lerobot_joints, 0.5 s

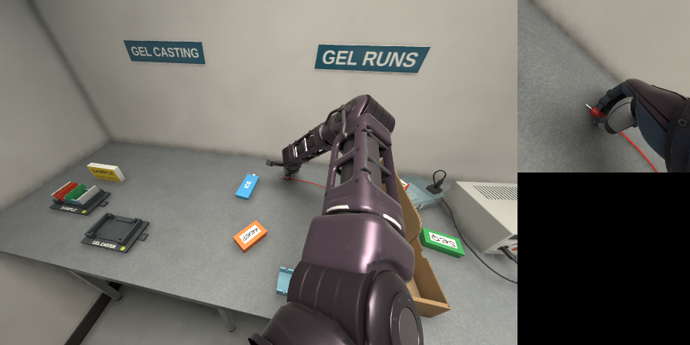R joints -44 112 -9 85 57 -32 106, 388 -600 12, 0 0 -100, 43 -91 0, 8, tips 13 27 104, 20 48 105, 5 48 105, -8 34 48, -18 34 44. Torso joints 662. Base. Head -50 40. Camera 104 -68 542, 49 -58 -65, -77 -64 0
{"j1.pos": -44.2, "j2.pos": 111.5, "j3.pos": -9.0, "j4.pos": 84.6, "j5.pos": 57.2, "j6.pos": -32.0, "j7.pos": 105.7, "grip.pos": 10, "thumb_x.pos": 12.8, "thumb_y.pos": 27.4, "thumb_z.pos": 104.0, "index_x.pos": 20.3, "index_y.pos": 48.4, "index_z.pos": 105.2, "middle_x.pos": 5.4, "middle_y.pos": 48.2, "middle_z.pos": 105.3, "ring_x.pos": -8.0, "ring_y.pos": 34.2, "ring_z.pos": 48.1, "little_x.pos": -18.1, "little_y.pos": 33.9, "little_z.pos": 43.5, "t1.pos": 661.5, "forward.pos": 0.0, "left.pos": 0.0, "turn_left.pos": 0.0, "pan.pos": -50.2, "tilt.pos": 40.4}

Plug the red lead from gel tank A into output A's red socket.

{"j1.pos": -28.7, "j2.pos": 116.9, "j3.pos": -21.3, "j4.pos": 88.9, "j5.pos": 67.0, "j6.pos": -32.4, "j7.pos": 98.2, "grip.pos": 0, "thumb_x.pos": 13.6, "thumb_y.pos": 37.3, "thumb_z.pos": 100.8, "index_x.pos": 19.2, "index_y.pos": 42.8, "index_z.pos": 103.3, "middle_x.pos": 4.9, "middle_y.pos": 42.6, "middle_z.pos": 103.0, "ring_x.pos": -8.5, "ring_y.pos": 35.1, "ring_z.pos": 47.4, "little_x.pos": -18.1, "little_y.pos": 35.3, "little_z.pos": 42.3, "t1.pos": 661.4, "forward.pos": -0.1, "left.pos": 0.0, "turn_left.pos": 0.0, "pan.pos": -50.2, "tilt.pos": 40.4}
